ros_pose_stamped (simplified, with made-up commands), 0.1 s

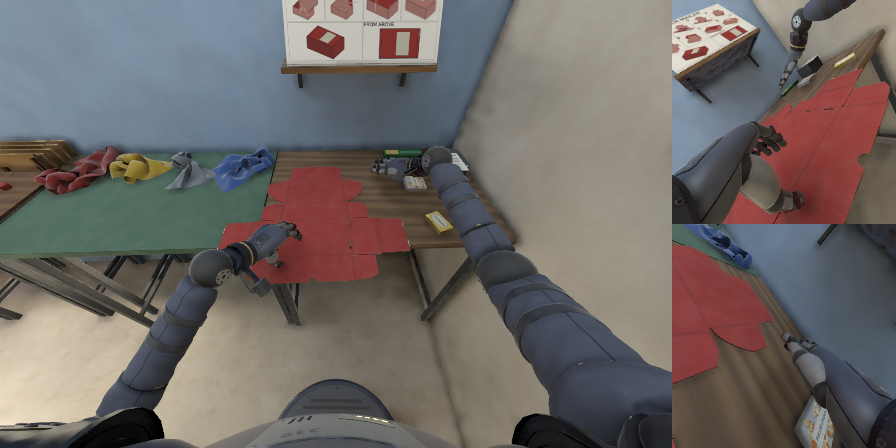R 754 -183 922, 18 3 -98, 85 50 17, 29, tips 58 103 75, 27 140 101, 4 153 102, -17 143 99, -39 120 89. L 482 135 911, 34 -21 -92, -78 49 -40, 69, tips 15 -5 124, 21 -89 125, 4 -88 125, -12 -89 122, -28 -90 108. Base. Head 1 49. Camera 128 1 1425, 66 1 -75, 1 -100 0
right_pose: {position: {x: 0.7540, y: -0.1831, z: 0.9219}, orientation: {x: 0.495, y: 0.864, z: 0.058, w: 0.073}}
right_gripper: {position: 0.0292}
right_thumb: {thumb_x: 0.0578, thumb_y: 0.1026, thumb_z: 0.0752}
right_index: {index_x: 0.0266, index_y: 0.1404, index_z: 0.1009}
right_middle: {middle_x: 0.0045, middle_y: 0.1534, middle_z: 0.1022}
right_ring: {ring_x: -0.0174, ring_y: 0.1432, ring_z: 0.0989}
right_little: {little_x: -0.0395, little_y: 0.1203, little_z: 0.0886}
left_pose: {position: {x: 0.4824, y: 0.1347, z: 0.9113}, orientation: {x: -0.473, y: 0.857, z: -0.179, w: 0.098}}
left_gripper: {position: 0.0689}
left_thumb: {thumb_x: 0.0151, thumb_y: -0.0049, thumb_z: 0.1241}
left_index: {index_x: 0.0208, index_y: -0.0891, index_z: 0.1251}
left_middle: {middle_x: 0.0041, middle_y: -0.0885, middle_z: 0.1254}
left_ring: {ring_x: -0.0125, ring_y: -0.0893, ring_z: 0.1217}
left_little: {little_x: -0.0276, little_y: -0.0905, little_z: 0.1083}
base: {forward: 0.0000, left: 0.0000, turn_left: 0.000}
head: {pan: 0.012, tilt: 0.850}

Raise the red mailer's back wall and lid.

right_pose: {position: {x: 0.7554, y: -0.1819, z: 0.9128}, orientation: {x: 0.491, y: 0.865, z: 0.066, w: 0.078}}
right_gripper: {position: 0.0291}
right_thumb: {thumb_x: 0.0556, thumb_y: 0.1038, thumb_z: 0.0742}
right_index: {index_x: 0.0270, index_y: 0.1428, index_z: 0.0972}
right_middle: {middle_x: 0.0045, middle_y: 0.1536, middle_z: 0.1020}
right_ring: {ring_x: -0.0174, ring_y: 0.1439, ring_z: 0.0979}
right_little: {little_x: -0.0402, little_y: 0.1229, little_z: 0.0854}
left_pose: {position: {x: 0.4817, y: 0.1347, z: 0.9102}, orientation: {x: -0.472, y: 0.857, z: -0.181, w: 0.102}}
left_gripper: {position: 0.0688}
left_thumb: {thumb_x: 0.0151, thumb_y: -0.0050, thumb_z: 0.1242}
left_index: {index_x: 0.0207, index_y: -0.0889, index_z: 0.1251}
left_middle: {middle_x: 0.0042, middle_y: -0.0886, middle_z: 0.1254}
left_ring: {ring_x: -0.0124, ring_y: -0.0896, ring_z: 0.1217}
left_little: {little_x: -0.0276, little_y: -0.0906, little_z: 0.1083}
base: {forward: -0.0002, left: 0.0000, turn_left: 0.000}
head: {pan: 0.009, tilt: 0.850}
